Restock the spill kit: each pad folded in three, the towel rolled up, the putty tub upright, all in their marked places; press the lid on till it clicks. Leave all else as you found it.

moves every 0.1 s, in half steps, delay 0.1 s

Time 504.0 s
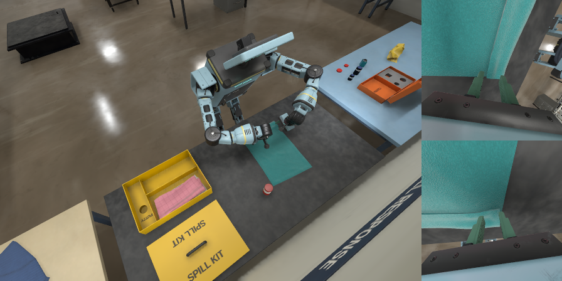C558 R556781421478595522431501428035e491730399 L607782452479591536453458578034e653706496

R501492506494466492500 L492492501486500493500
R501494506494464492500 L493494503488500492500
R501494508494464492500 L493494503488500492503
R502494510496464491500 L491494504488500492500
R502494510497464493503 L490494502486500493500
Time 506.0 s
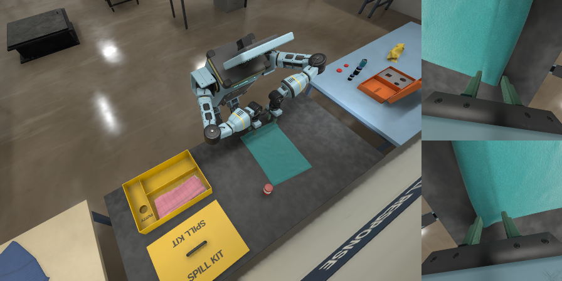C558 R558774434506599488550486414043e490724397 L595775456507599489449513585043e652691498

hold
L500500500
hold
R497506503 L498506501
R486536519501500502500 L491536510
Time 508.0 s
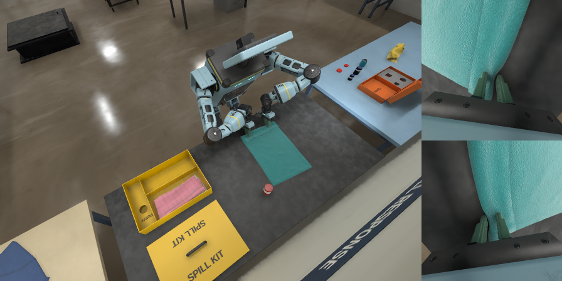C558 R554792439518593469549464421020e491736400 L592793459517594470452535581021e648705491

hold
R508514483497502499496 L509514485497498497496
hold
R508512488497502499497 L510514483497500497496
hold
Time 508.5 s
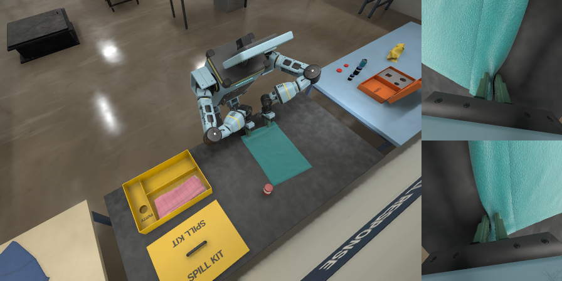C558 R555792439519593469549464421011e491736400 L593793458519593469452536580011e648705490

R506512489497502499497 L508512488497498499497
R505512487
R503510488497502499497 L509512492497500499497
hold
hold
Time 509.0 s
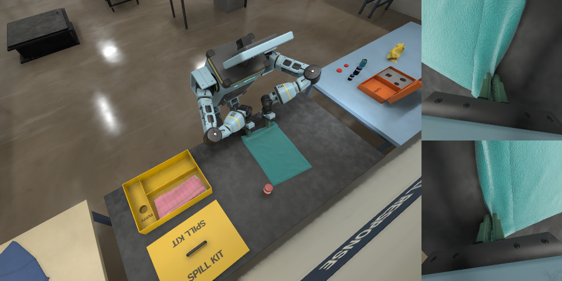C558 R555792438519593468548462421006e491736400 L593793457519593468453537580006e648705490

hold
hold
R501510493500500500506 L502510499503498501506
hold
L502512499503500501500
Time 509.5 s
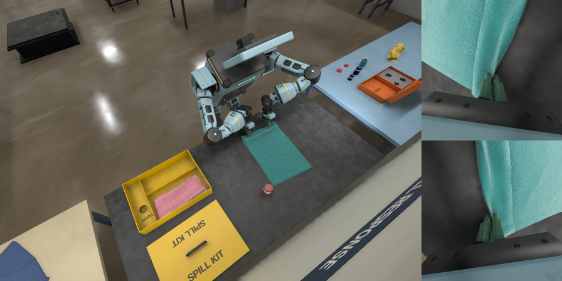C558 R555792438520593468548462421006e491736400 L594793457520592467452538579006e648705490

R498508496504502505500 L497508508506500504500
R495500504516502511500 L482500534520500511500e502490504
R495488509527502517500 L476490545531500517500e507478510
R500474500530502520500 L488476523537500519500
R508466488533500521500 L506466493535498520500
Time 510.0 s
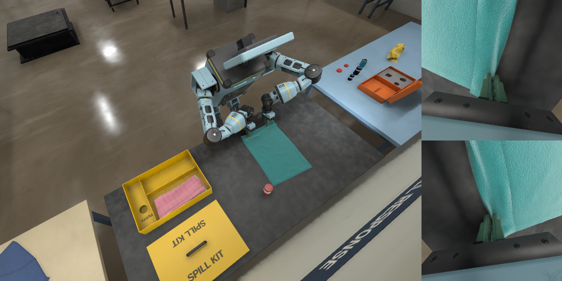C558 R555791439511597480550477416005e490734399 L590791462512598482450522584005e649701492

R514466477532500519506 L513464479533498521500
R519472472532500519500 L517470473533500521500
R520480470532500519500 L518480471533500521500
R521490467532500519500e515492500 L519490468532500519500
R521500467532500519500e523498503 L518500466532500519500e490526482
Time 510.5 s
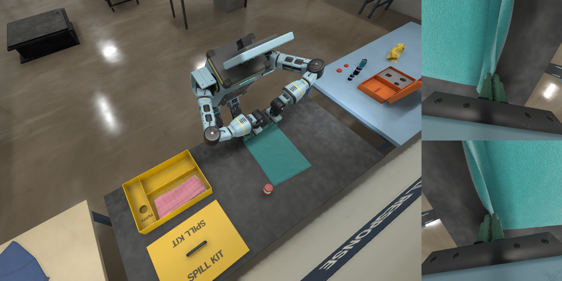C558 R559783432493599510551512415005e491730399 L595784456493599512449486585005e651700495

R519510468532500519500 L519510468532500519500e484534474
R518522471532500519500 L517522469530500520500e481546471
R517530473530500520500 L515530474530500520500e475552467
R515534478529500518500 L513534479532500519500e467556464
R509532485526500515512 L508532483527500517512e466550467
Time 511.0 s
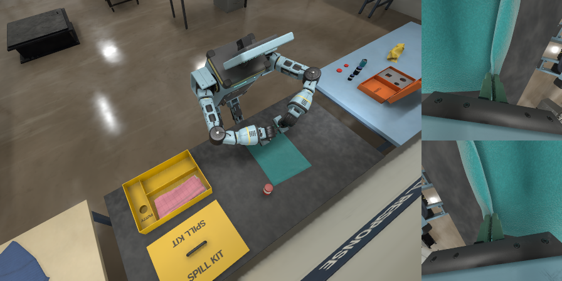C558 R564788424476589539545546424004e501734402 L599789448476588541454452575005e645713487

R506520489 L504518489e481528482
R503506492503500501523 L503504492503500501521
R505506491498502501500 L507504491
R508508483496502500500 L513506486497500497500
R510498478492500497500 L514498481493500494500
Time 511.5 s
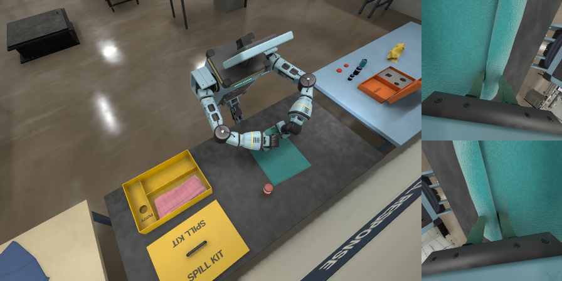C558 R565790422471583547543555428032e505735404 L601790445470582549458443570032e642716484

R509482481485500491507 L512482482485500491507
R507458491477500486500 L507456491476500484500
R498446501469500483500 L501444502470500480500e530430533
R492454512465500480500 L493456514468500481500e529434537
R488468518467500479500 L489470520468500481500e525442537
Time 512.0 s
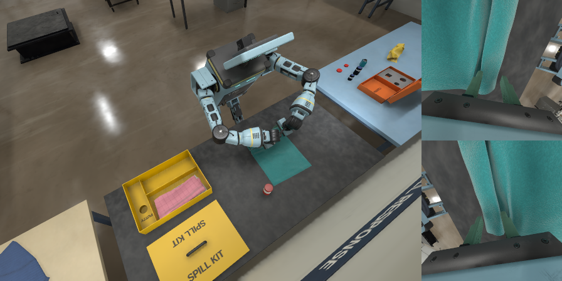C558 R567781419481594529548535419039e498727400 L602781443481593532452463580039e648703490

R485472522470500480500 L488472523468500481500
R485476522471500482500 L488476523468500481500
R486488523468500481500 L488488523468500481500
R489498520473500483500 L488496518473500483500
R495500509
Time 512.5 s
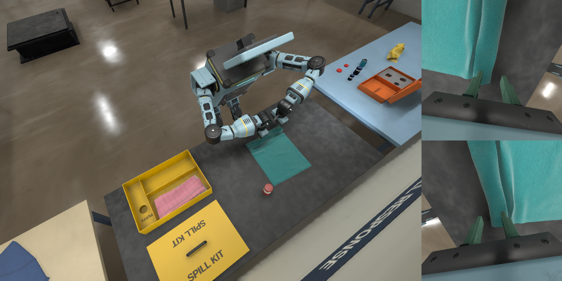C558 R563775425500600500551500414039e491723397 L599776449499600502449498586039e651692497

R498500501497500499500 L499502503
L502502499500500500500
hold
hold
R500536500491500495503e498510501 L503540497491500493503
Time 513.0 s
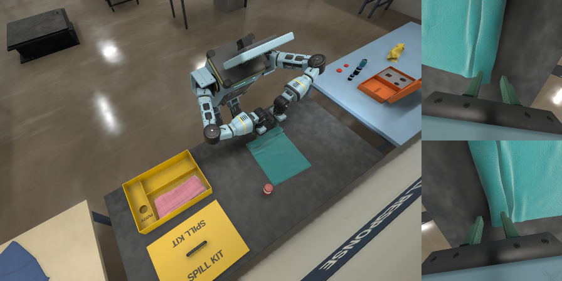C558 R563775426502600496551496414039e491723397 L598776449501600498449502586039e651692497

R501570502483500490500e495526504 L506578493482500488500
R499574503485498491500e496534506 L502582495485500491500
R500558500491498493496 L500562496489500496496
R503542497493500494500 L504542494491500495500
R507524491488500492496 L507524491488500492496
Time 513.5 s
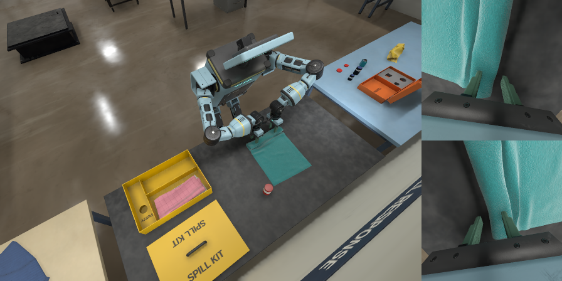C558 R563790426508599486551484416038e490730399 L599792448508599487449515585038e649700493

R507512486480500489500 L508512488479500487496e494502492
R507506486474500485496 L512512486473500483500e491506489
R509504485473500483500 L515512478471500482496e490512487
R509504485476500484496 L518514475471500482500
R510506483485502491500 L520516470479498487496
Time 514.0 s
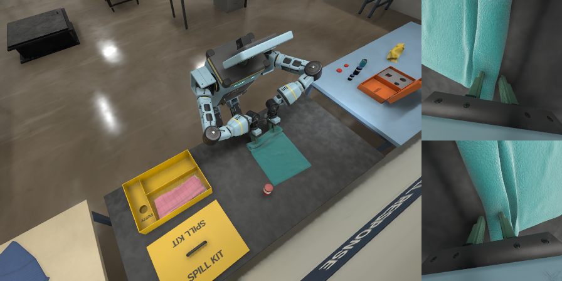C558 R564791424521592466547460421027e490732399 L599792448518593469453536580033e648700491

R508508483494500496496 L521518469
R507508486497500499500 L514518477494498496496
R505508491500500500496
L509518485495500498496
R502506495500500500496
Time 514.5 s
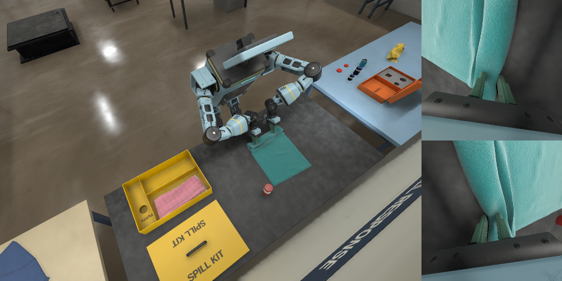C558 R565791422523590462546456423020e490732399 L600792446521591465453541578023e648700490

L510516483495498498496
R502504495500500500496
L509514485497500497496
R500504496501500502497
L506514489497498497496
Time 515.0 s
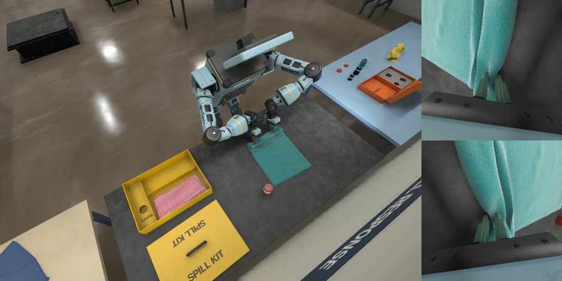C558 R565791422524589461546455424012e490732399 L601792445522591464454542578016e648701490

R501506497501500502497
L504512489497500499496
L505512491
L507512491
R498506496503500501497
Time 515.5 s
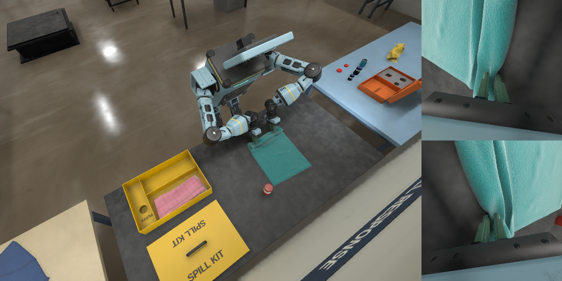C558 R565791422523589461546455424011e490732399 L601793445522590463454543578012e648701490

L508512492497498499497
hold
hold
R484498524513500510500 L495506513509498505500
R469490550525500518500 L480502535519498509500
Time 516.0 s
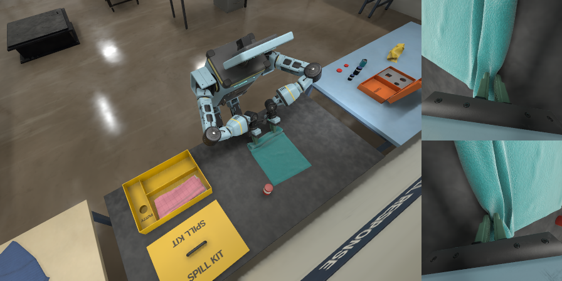C558 R565791422523590463546456423010e489732399 L601793445522590463453543577011e648701491

R462492562530500520500e500494500 L468500553526500515497
R461496565530500520500 L466500556529500518500
R462498564532500519500 L466502558532500519500
R466498556532500519500 L470500552532500519500
R484478524530500520497 L485482526534500518500
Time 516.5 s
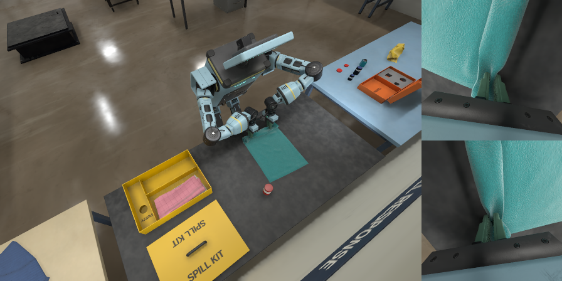C558 R555790439507599489551487415009e489732399 L593792458509599486449516584011e649700493

R503460492530500520500 L505462496534500518500
R519456472532500519500 L515458474532500519500
R524464464532500519500 L520464465531500521500
R525480461529500518500 L520480461531500521500e496516491
R526496458529500518500 L521494458530500520500e489524481
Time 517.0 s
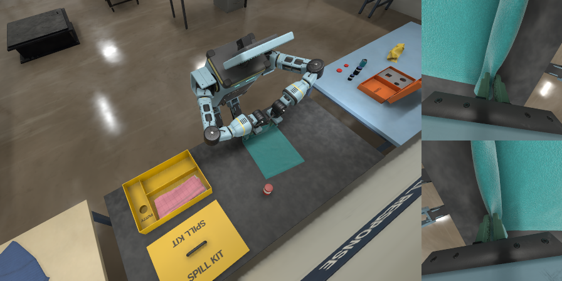C558 R558781434489598517551521416008e491729399 L596784454491598516449482584011e650699494

R525514461529500518500 L522512460529500518500
R523528462529500518500 L523526462529500518500
R520540470529500518500 L519542468529500518500
R514546477527502517509e544524520 L515546474526500515506
R508532483517502510500 L508530483517500508500
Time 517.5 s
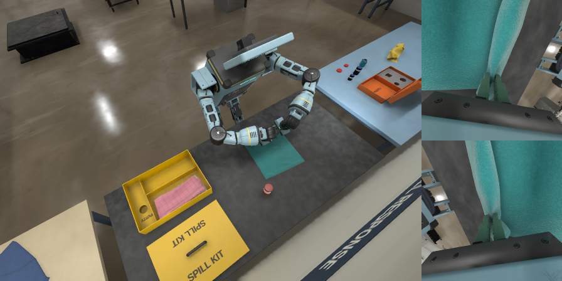C558 R564787425473586544545551427008e502735403 L601790444475587542455451574011e643714485

R506512489505500502525 L505512491505500502517
R505502491 L506508493
R506500489498500501500 L510510489
R512490482495500498500 L514502483494500496500
R514478481489500494507 L514490483488500492508
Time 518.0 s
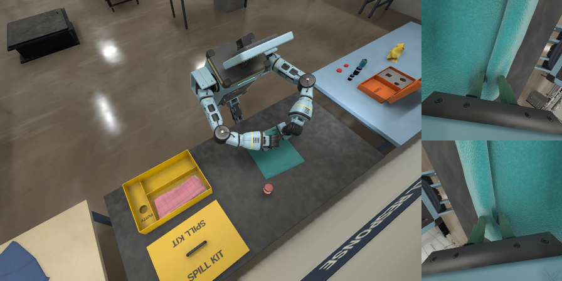C558 R565789422471583548543556429033e505734403 L603790441472584546456446572032e641715483

R508458488479500487500 L510466489478500485500e519450518
R499446498471500482500 L504448498471500482500e528430529
R493450509468500481500 L494450511467500479500
R487466521468500481500 L490464522467500479500
R486470523468500481500 L488470523468500481500
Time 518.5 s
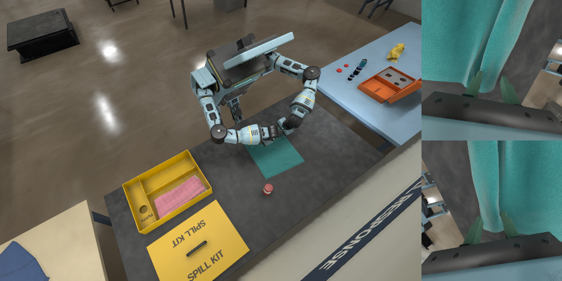C558 R566778421484595526549531419040e497726399 L603781441486596525450471582039e648700490

R485472522470500480503 L488474523468500481503
R486484523470500480500 L486484523468500481500
R487496521471500482500 L485494522471500482500e500460515
R493502514483500490500 L492498512483500490500
R498500505 L497500503
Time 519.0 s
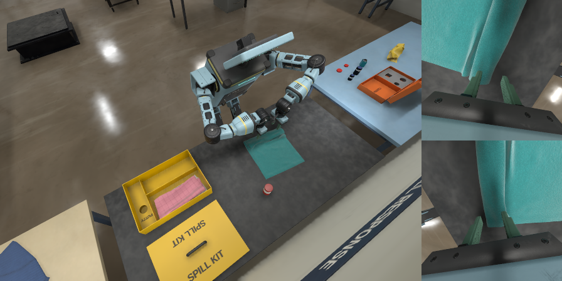C558 R562773427501600498552498415043e491722397 L600776447503600496448504585042e649689496

hold
hold
hold
hold
R493526505491500495500e493502499 L503520497491500495500
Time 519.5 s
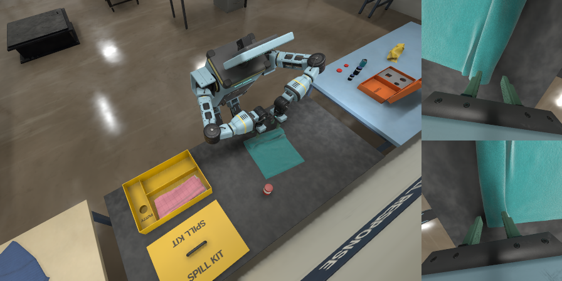C558 R562773427501600498552497414043e491722397 L599776447503600496448505585042e650689496

R488552512482500488503e490520502 L503542492484500489504
R485566515479502487500e491532504 L501556493482500488500
R487568514480502489500 L500558491483500490497
R493558509485500491500 L502552495486500493500
R498542501491498493496 L503542497491500495496
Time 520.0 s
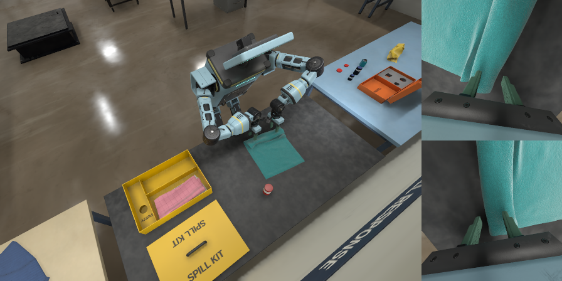C558 R559788431510598482550479416046e489729398 L600788445511598483449521584043e648696492

R504524489485500491500 L507524491485500491500
R509508485474500485496 L511506484474500485496
R508502488468500481500 L509500485468500481500
R507502486468500481496 L508502488468500481496e489514485
R510506483476500484500 L510506483474500485500e489514485
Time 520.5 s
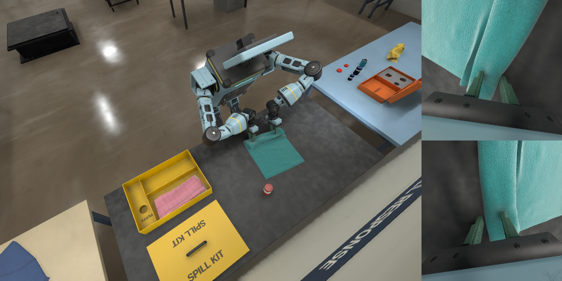C558 R560791429523590462546456423034e490732399 L601792443523590463453544577031e646699489

R509508481483500490496 L510506483482500488496
R511510480489502494500
R509510485495502498496 L508508488497500497496
hold
R506508489499500498496 L505506491498498501496
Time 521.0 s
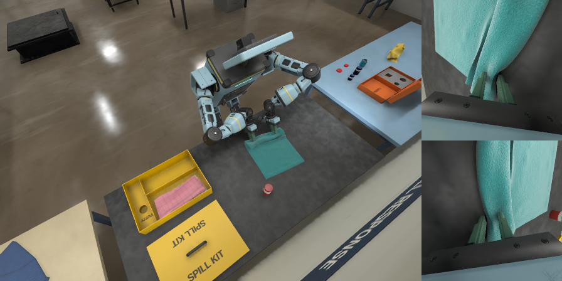C558 R561790428528584454544446428027e491733399 L602791442528584454457554572024e645700488

hold
R503506492497500499496 L505504496500500500496
hold
R503504497500500500496 L501502497500500500496
hold
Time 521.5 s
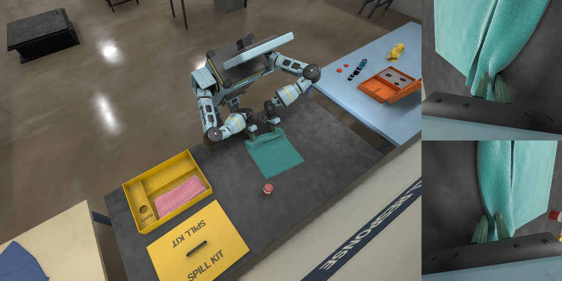C558 R561791427528584453543445428015e491733399 L603792441528584453456554572013e645701488

R501502497500500500496 L500502500500500500496
hold
R500500500500500500497 L500502500500500500497
hold
R502500499500500500497 L498502501
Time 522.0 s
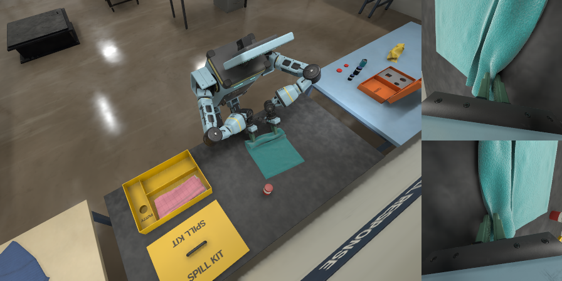C558 R562791426528584453543446428008e491733399 L603792440529583453456555571010e645701488

R500502500
R499502498 L501504502
R497502499
hold
R499502498500500500506 L501502502
R499502498
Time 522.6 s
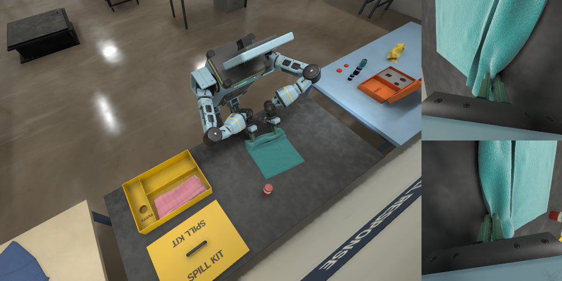C558 R561791426529584453543445428005e490733399 L603792440529583453457555571010e645701488

L501502502503500501497
hold
hold
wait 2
R488494518512500508500 L481496532514500507500
R477488538524500516500 L463490562526500515500
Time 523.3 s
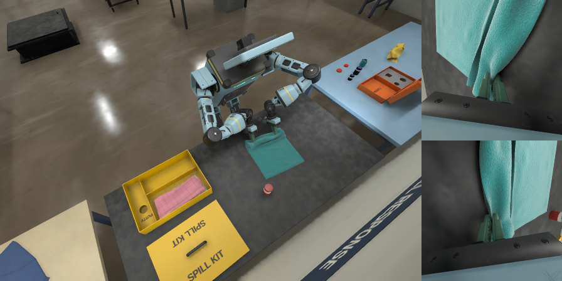C558 R560791428527586456544449427005e490733399 L601791443527586456456552573008e646700488

R474488546529500518500e499488498 L457492571529500518500e504480509
R475494548530500520500e499492498 L458498570530500520500e502484506
R474498546530500520500e497500499 L458500568532500519500
R476498541529500518500e496502500 L462498564531498517500
R488482518529502518500 L480480535531498517500
